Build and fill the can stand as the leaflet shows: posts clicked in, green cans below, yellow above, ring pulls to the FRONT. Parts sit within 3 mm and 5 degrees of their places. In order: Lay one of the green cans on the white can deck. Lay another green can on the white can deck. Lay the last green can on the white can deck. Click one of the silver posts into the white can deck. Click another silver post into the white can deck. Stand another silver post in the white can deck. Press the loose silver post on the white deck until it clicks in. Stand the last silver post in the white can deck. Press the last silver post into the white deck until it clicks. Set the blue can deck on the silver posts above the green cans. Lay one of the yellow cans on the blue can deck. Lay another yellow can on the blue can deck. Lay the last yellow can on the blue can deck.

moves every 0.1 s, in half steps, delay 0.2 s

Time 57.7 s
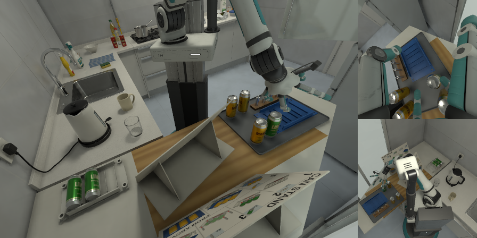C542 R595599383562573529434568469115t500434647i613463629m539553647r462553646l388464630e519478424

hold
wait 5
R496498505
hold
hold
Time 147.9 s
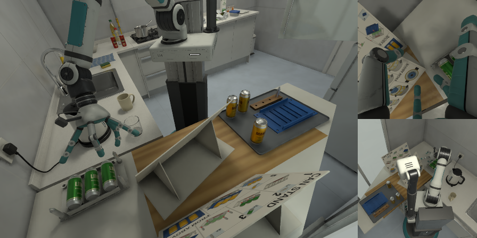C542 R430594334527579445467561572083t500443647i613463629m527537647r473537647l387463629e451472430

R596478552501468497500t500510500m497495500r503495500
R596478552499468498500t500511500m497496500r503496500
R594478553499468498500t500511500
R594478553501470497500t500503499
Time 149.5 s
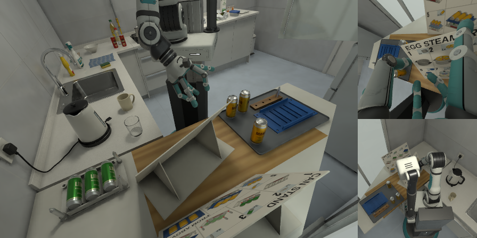C542 R513580380560577480428563529050t500466646i609465633m520526646r480527647l387464629e482451455

R593492554501484497500
R593492554501484497500
R595494555499484498500
R595496555499486498500
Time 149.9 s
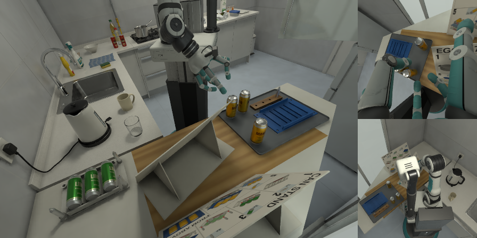C542 R537578393563577488425564518051t500466646i609465633m520527647r480527647l387464629e487450461

R595498555500488496500
R594500553500490496500
R594502553499490498500
R594504553499490498500
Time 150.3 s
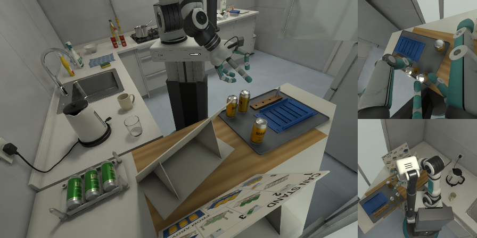C542 R557578404564576493425565512051t500466646i609465633m520527647r480527647l387464629e491449465

R594506553501490497500
R594508553501490497500
R595510551499492498500
R595514551499492498500
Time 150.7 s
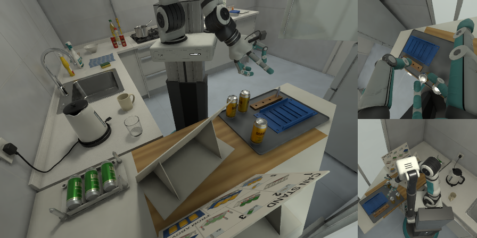C542 R578580416565576497424565506051t500466646i609465633m520527647r480527647l387464629e498450464

R593520552499494498500
R593524552498494497500
R591528551500494496500
R590534549501494497500
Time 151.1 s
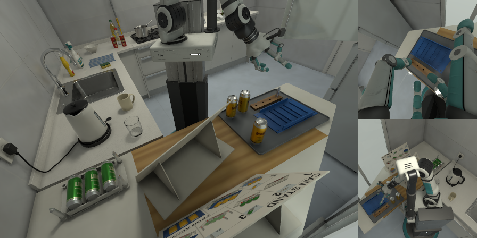C542 R596584426566575499425566502051t500466646i609465633m520527647r480527647l387464629e509453462

R588544546499496498500
R583552546499496498500
R574562542499496498500
R565572536499496498500
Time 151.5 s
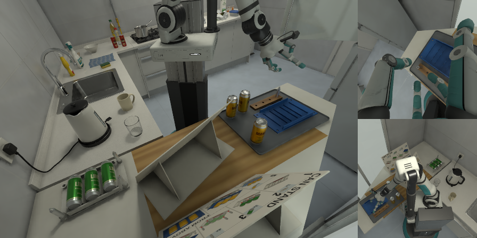C542 R615594437566575502425566499051t500466646i609465633m520527647r480527647l387464629e525460460

R554582528
R540586521
R523576512
R508560505
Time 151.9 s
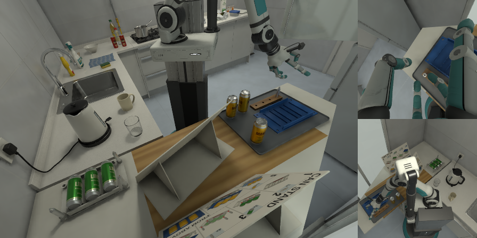C542 R628613444566575503425566498051t500466646i609465633m520527647r480527647l387464629e542473459

R500538500
R498520501
R500508500
hold
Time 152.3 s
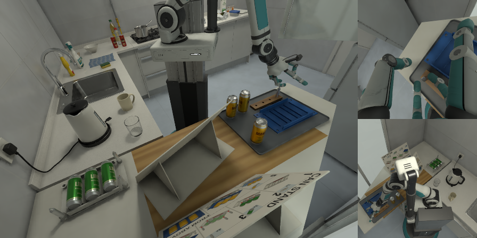C542 R629620444567575503425567498051t500466646i609465633m520527647r480527647l387464629e548480457

hold
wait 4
R495498499
R493498500
hold
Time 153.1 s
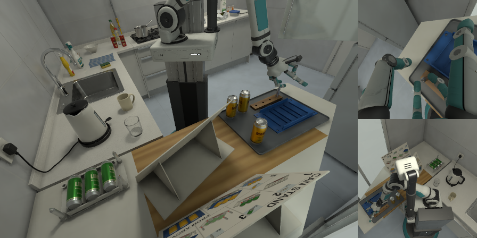C542 R629621444567575503425567498051t500466646i609465633m520527647r480527647l387464629e549480457

hold
hold
R499514510
R500528519
R498534520
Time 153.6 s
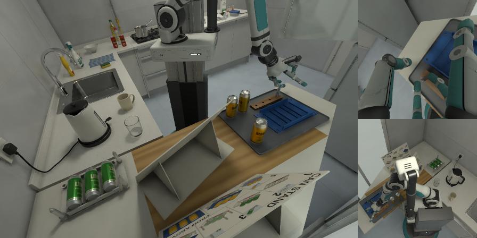C542 R628621444567574503426567498051t500466646i609465633m520527647r480527647l387464629e549481457

R497532515499500498500
R498532508
R498532504
R497526499
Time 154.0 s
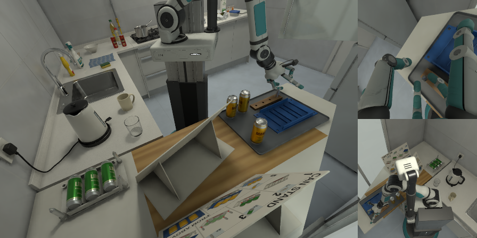C542 R629629448567574502426567497051t500466646i609465633m520527647r480527647l387464629e554486458

R497516499
hold
hold
R498498501
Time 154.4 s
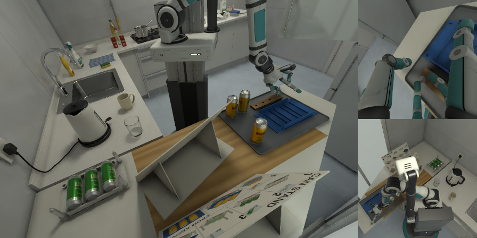C542 R628633448567574502426567497051t500466646i609465633m520527647r480527647l387464629e556490457

Rt500503500m498498500r502498500
Rt500502499m498498499r502498499l501500501
Rt500500501m499499500r501499500l500499500
Rt500501500m499499500r501499500l501500500
Rt500504499i502499498m498497499r502497499l502501501
Rt500502500i504499496m499498500r501498500l500500499
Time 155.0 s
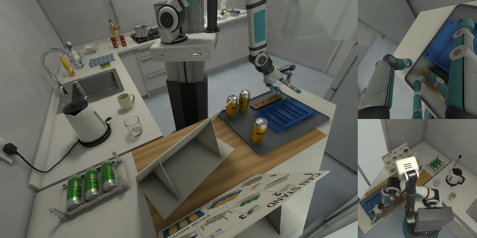C542 R629633448567574502426567497047t500468646i609465633m519525646r482525646l388463630e556490457

Rm499500500r500499500l499500499
Rt500503499i502499498m498498499r502498499l500500501
Rt500502500i503499497m499499500r501499500l499500500
Rt500502499m499498499r501498499l501500501
Rt500499501m501501501r500501501l500500499
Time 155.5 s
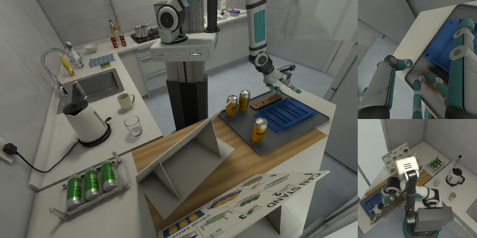C542 R629633448567574502426567497041t500471646i609465633m517523646r483523646l387463629e556490457

Rt500501500m500499500r500499500l500500499
Rt500504499i501500499m498497499r502497499l500500499
Rt500501500i504499496m499499500r501499500l496499497
Ri504499497
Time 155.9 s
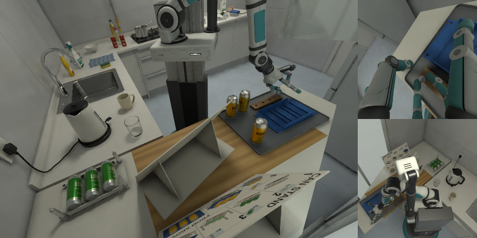C542 R629633448567574502426567497039t500473646i609465633m516522646r484522646l392465633e556490457

Rt500503499i502499498m498498499r502498499l497499498
Rt500505498i497501502m497496498r503496498l503501502
Ri494502505l507502505
Ri494502505r502497499l506502505
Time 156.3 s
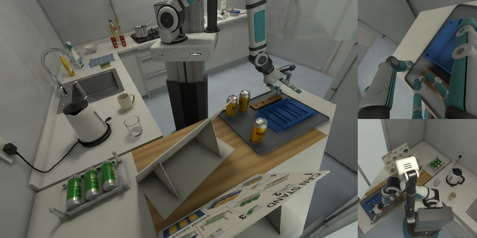C542 R629633448567574502426567497032t500477644i608465633m515520645r485520645l392465633e556490457

Ri494502505l506502505
Ri494502505m499499500r502499500l506502504
Ri494502504m498499500l506502504
R497498499t500501500l505501503
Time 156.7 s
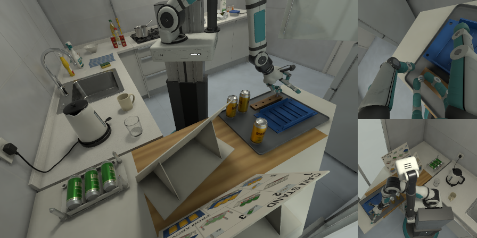C542 R629633448567574502426567497030t500478644i603467638m515519645r485518645l398467638e556490457

Ri498500501r502499499l506502503
Rt500501500i497501502m497498499r503498499l505502503
Rt500501500i496501502l505502503
Rt500501500l505502502
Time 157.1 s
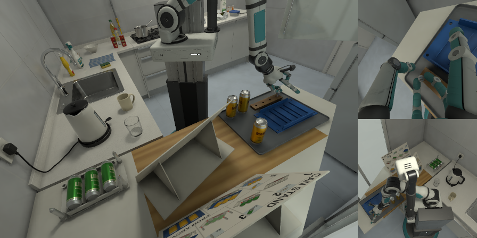C542 R628633448567574502426567497029t500479644i598468641m515518645r485518645l405469642e556490457

Rt500501500l504501502
Rt500501500i497501502
Ri496501502l501500501
Rm497498499r503498499
Ri499501500
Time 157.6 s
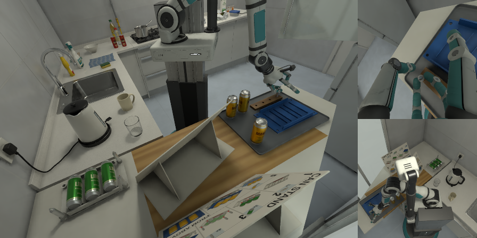C542 R628633448567574502426567497027t500481644i593470644m515518645r486517645l410471645e556490457

Ri499501500
Rt500501500i498501500
hold
Rl500500499
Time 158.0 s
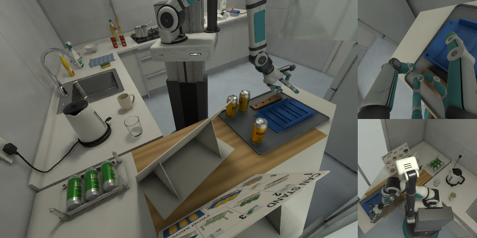C542 R628633448567574502426567497025t500482644i589472645m514517645r486516645l410471645e556490457

R496500500
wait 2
R498498501r504498499
Rl500500501
hold
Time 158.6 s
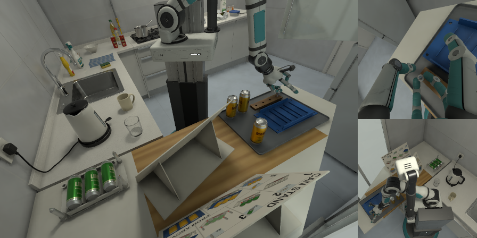C542 R628634448567574502426567497025t500482644i588472645m514517645r486516645l411471645e556490457

Rt500495503i524492484m499503502r500503502l477493485
Ri521493487r500504502l483494489
R497488499i519493487m498503502r501504502l487496491
R497472499i509497493m498502501l492497493
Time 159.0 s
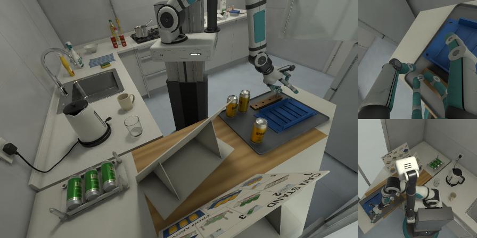C542 R628634448567574502426567497028t500479645i599468639m515518646r485517646l400468640e556490457

R497456499i504499497m498501500r502502500
R495446499i502499498r502501499
R490430494m498499499r502500499
R478414487l499500499
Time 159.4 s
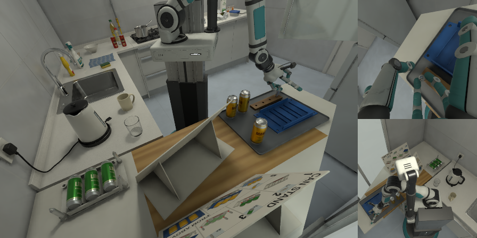C542 R628627448567574502426567497033t500477647i613464629m515521648r485521648l389464631e552483458

R463406477m497498499r502499499
R446410467500498500500m497498498r502498498
R432420459500496500500
R423430453501494502500r503498498
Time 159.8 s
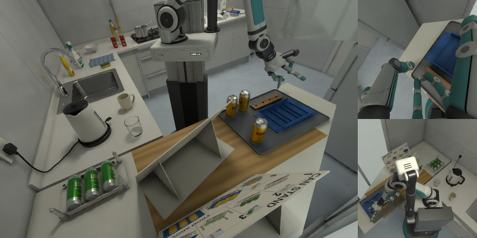C542 R622609444567574502426567497033t500477647i613463629m514520648r485521647l388464630e537469459

R418442448501494502500
R413452447500496500500m498499499
R410460446500496500500m497499499
R407466446500496500500r504499499
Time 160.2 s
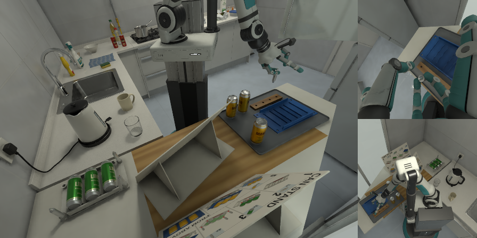C542 R604594432567574505426567494031t500477647i613463629m514519647r485519646l387463629e520459457

R406472444500496500500m497499499
R405476445r504498499
R403480446
R403482446
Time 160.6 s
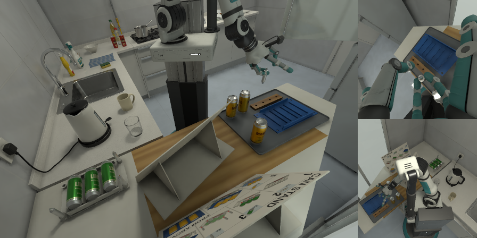C542 R587589422567574507426567493031t500477647i613463629m514519646r486519646l387463629e507454456

R403486446r504499500
R401490447
R401490447501502502500m496499499
R401492447501504502500r504499499
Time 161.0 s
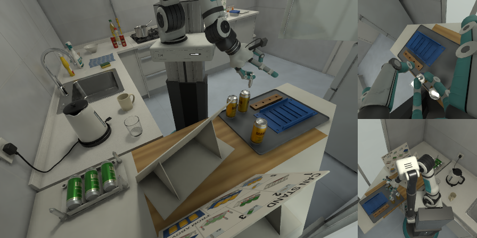C542 R566585410567574507426567493031t500477647i613463629m514519646r486519647l387463629e497453454

R399496448498506501500
R399498448498508501500
R401498450500508500500r504499498
R399500451500510500500
